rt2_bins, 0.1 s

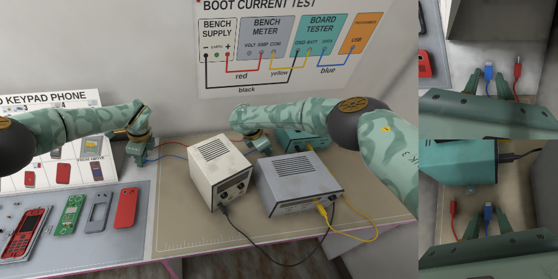R 601 -260 838, 11 -53 -84, -97 -23 1, 35. L 592 196 834, 2 17 -98, 98 -18 -1, 35. Base. Head -5 46. Camera 145 -7 1378, 69 -6 -72, -9 -100 0

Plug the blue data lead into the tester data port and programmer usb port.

0 128 128 128 128 128 128 174 128 128 128 128 128 128 174 128 128 128 128 128
